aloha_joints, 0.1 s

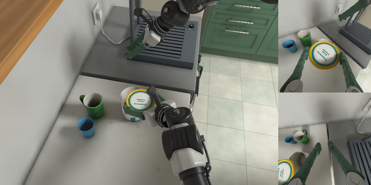R joints 136 51 -110 83 -49 -8 -62, 798 -442 211, 64 4 -77, 6 -100 -1, 26. L joints 101 -5 -76 70 -36 -36 -94, 708 -243 157, 57 -59 -57, -72 -70 0, 111. Torso joints 433. Camera 613 241 865, 13 -59 -80, -98 -21 0
[1.762, -0.088, -1.325, 1.223, -0.636, -0.622, -1.643, 0.90, 2.367, 0.893, -1.913, 1.444, -0.864, -0.134, -1.080, 0.21, 0.433]

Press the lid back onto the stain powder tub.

[1.762, -0.089, -1.325, 1.220, -0.635, -0.620, -1.644, 0.82, 2.375, 0.912, -1.912, 1.456, -0.873, -0.135, -1.087, 0.21, 0.433]
